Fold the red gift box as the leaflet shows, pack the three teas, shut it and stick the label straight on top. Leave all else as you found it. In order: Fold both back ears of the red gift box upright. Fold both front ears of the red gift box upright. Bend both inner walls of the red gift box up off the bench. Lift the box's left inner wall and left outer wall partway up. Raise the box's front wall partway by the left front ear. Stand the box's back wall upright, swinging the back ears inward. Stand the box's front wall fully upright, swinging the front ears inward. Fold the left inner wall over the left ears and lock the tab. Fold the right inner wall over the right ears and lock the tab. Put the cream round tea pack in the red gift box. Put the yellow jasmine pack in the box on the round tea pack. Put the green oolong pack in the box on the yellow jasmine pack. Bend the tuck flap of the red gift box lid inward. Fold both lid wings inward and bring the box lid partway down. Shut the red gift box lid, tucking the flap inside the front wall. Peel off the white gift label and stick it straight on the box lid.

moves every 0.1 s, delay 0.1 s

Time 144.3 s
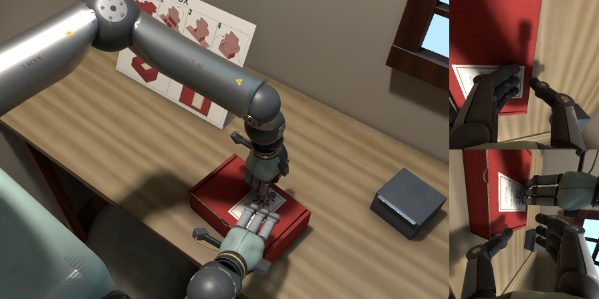C551 R518710364538550578522413544040t500471645i523528646m500528647r477528646e491698233 L524724401511599511570485570016t500518645i523484647m500485647r477485647e453611402

R533494490500485500500e583446475 L499504501
R538493489500483500500e568443481 L495504497m500499500r500499500
R544492488500479500500e554445485 L490504493i500499500m500499500
R543491487500480501500e541451491 L484503487
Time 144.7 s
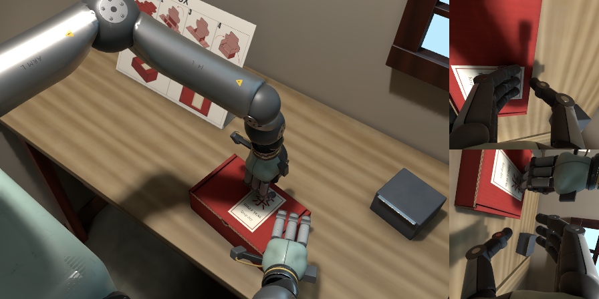C551 R533707360520549585510413548040t500470645i523528646m500528647r477528646e525677221 L524725401511599511570484570014t500518645i523486646m500486646r477486646e453611402

R536491489500483501500 L478502481i500496501m500496501r500496501
R522494493500489500500 L475502477i500495502m500495502r500495502
R509496497500495500500 L474502477r500494502
L475502477i500495502m500495502
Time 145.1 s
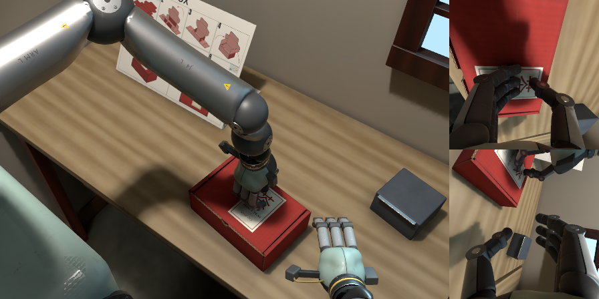C551 R548704355498550587499413550041t500470645i523528646m500528647r477528646e538660218 L517725394511599511570484570014t500518645i523486646m500486646r477486646e450609405

L476502478e497496502
R499500500 L482500484i500495501r500495501e499495500
L490496491m500496501e499496500
L506493503
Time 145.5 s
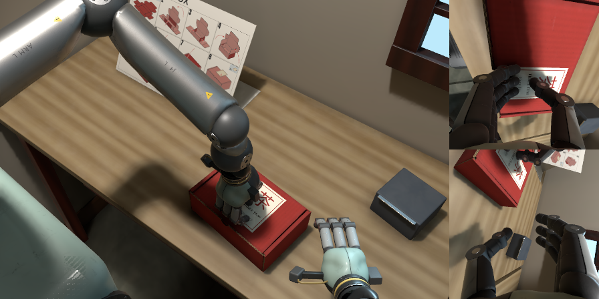C551 R548704355497550587499413550041t500470645i523528646m500528647r477528646e539660218 L508725386511599511570484570017t500518645i523484647m500484647r477483647e448607407

L526492519i500501500m500501500r500501500
L539495529i500503500r500503500
L543501533m500503499
L533505525
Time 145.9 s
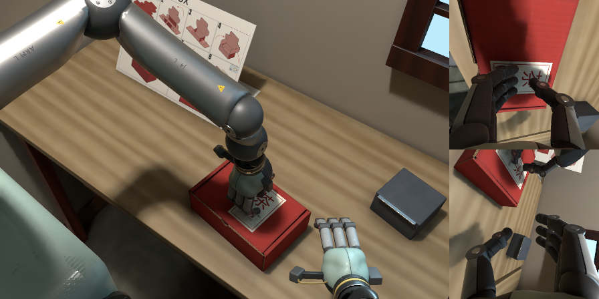C551 R548704355497550587499413550041t500470645i523528646m500528647r477528646e539660218 L517723392511599511570485570018t500518645i523482647m500482647r477482647e451608404

L515506512
L500505500
L490504492
L484504485i500498500r500499500
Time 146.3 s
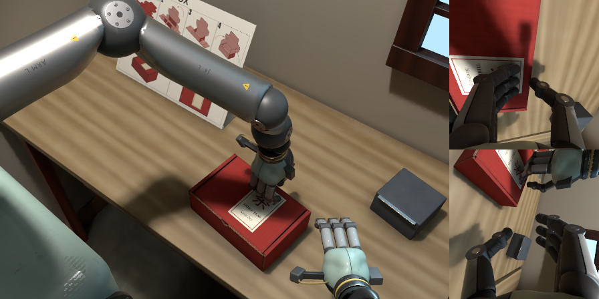C551 R548704355497550587499413550041t500470645i523528646m500528647r477528646e539660218 L526725399511599511570485570016t500518645i523486646m500484646r477485646e455612400

L479503481m500498501r500497501
L476502478i500495501r500496501e494494506
L474502476m500496502r500495502
L474502476i500495502m500496502r500495502
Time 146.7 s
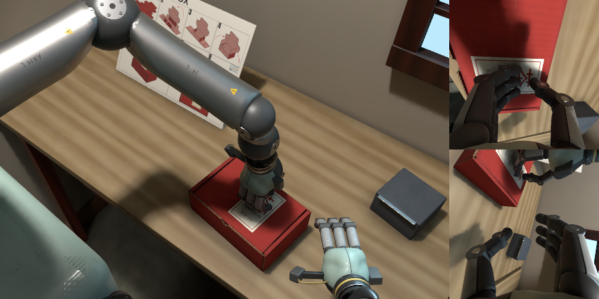C551 R548704355497550587499413550041t500470645i523528646m500528647r477528646e539660218 L520725392511599511570484570014t500518645i523487645m500487645r477487646e452610403

L476501478i500495502m500495502r500495502
L481502484r500495502
L489504492r500495501
Lm500496501
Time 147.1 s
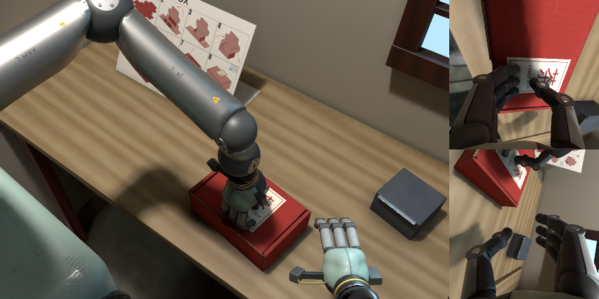C551 R548704355497550587499413550041t500470645i523528646m500528647r477528646e539660218 L511725383511599511570484570015t500518645i523484646m500485646r477485646e450609405

L496504498
Lm500495502
Li500495502r500495502
Lm500494502
Lr500494502
hold
R498498500 Lm500493502
R497498499 Li500494502
hold
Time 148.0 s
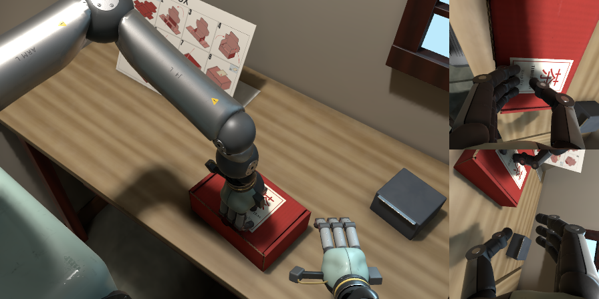C551 R548704355497550587499413550041t500470645i523528646m500528647r477528646e539660218 L511725383511599511570484570015t500518645i523485646m500485646r477485646e450609405

L496504498i500494503
R499499500 Lm500493503r500494503
L496503498t500501500i500492503m500491503r500492503
L495495502499498500500t500503500i500489502m500488502r500490502
L494485507498494500500r500489502
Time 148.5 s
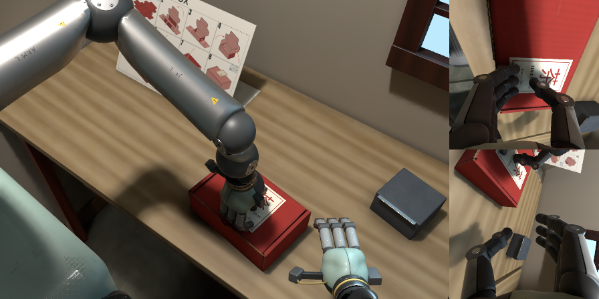C551 R548704355497550587499413550041t500470645i523528646m500528647r477528646e539659218 L511725383511599511570485570018t500518645i523483647m500483647r477483647e450609405

L493472521494484500500i500496500m500495500r500496500
L490464534490474502500i500503499m500504499r500503499
L488466542488467502500t500504500i500502498m500503498r500502498e469490522
L488474544487466502500t500508500i500497499m500499499r500498499e470496520
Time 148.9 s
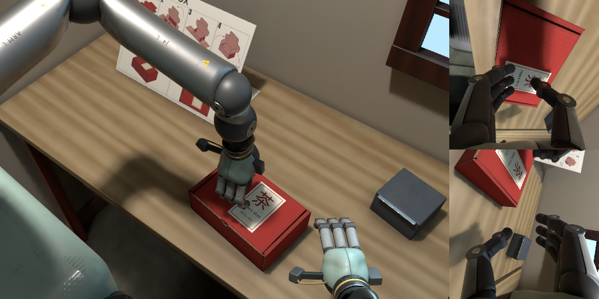C551 R548704355497550587499413550041t500470645i523528646m500528647r477528646e539659218 L507713394507600503546494588027t500521645i523477648m500476648r477477648e442604411

L488480546486466502500t500508500i500494499m500495499r500495499
L488484546486466502500i500495500
L488486546487465502500
L488486544487467502500t500502500
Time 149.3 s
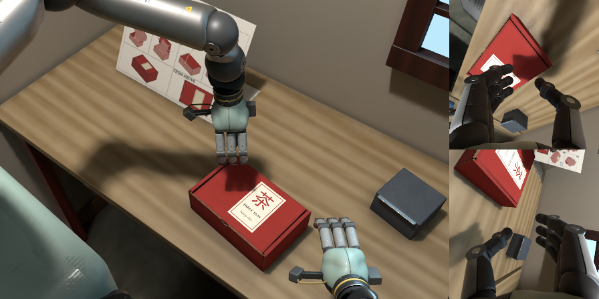C551 R548704355497550587499413550041t500470645i523528646m500528647r477528646e539659218 L502705413507599486495515599038t500528645i523473647m500473647r477473647e428605420

L489489536489473502500r500499500
L492492526493481502500
L496495513497490501500
L498498503499496500500
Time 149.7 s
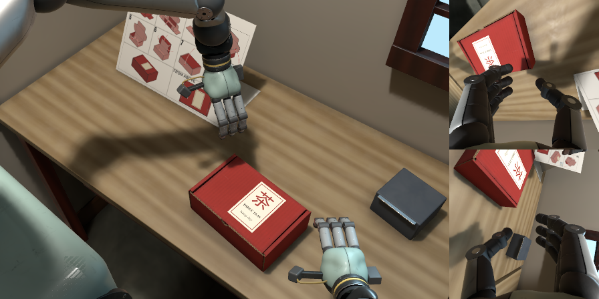C551 R548704355497550587499413550041t500470645i523528646m500528647r477528646e539659218 L499701428511596475460527588040t500529645i523472647m500472647r477472647e422608424

hold
L499499499
hold
hold
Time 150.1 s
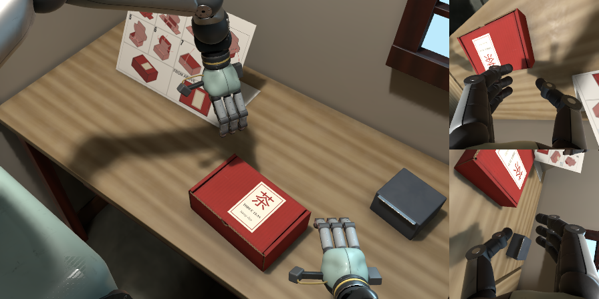C551 R548704355497550587499413550041t500470645i523528646m500528647r477528646e539659218 L499701428512596475459528587040t500529645i523472647m500472647r477472647e421608424

hold
hold
hold
hold
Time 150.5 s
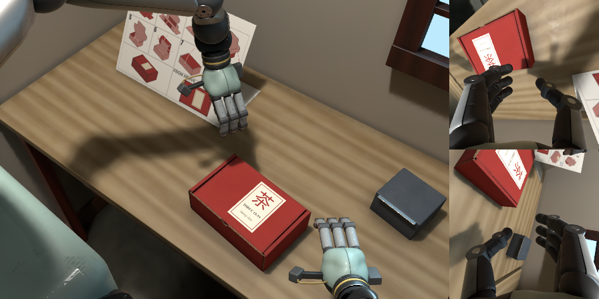C551 R548704355497550587499413550041t500470645i523528646m500528647r477528646e539659218 L499701428512596475459527587040t500529645i523472647m500472647r477472647e421608424

hold
hold
hold
hold
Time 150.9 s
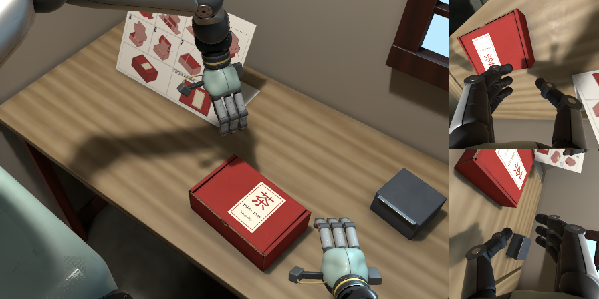C551 R548704355497550587499413550041t500470645i523528646m500528647r477528646e539659218 L499701428512596475459527587040t500529645i523472647m500472647r477472647e421608424

done
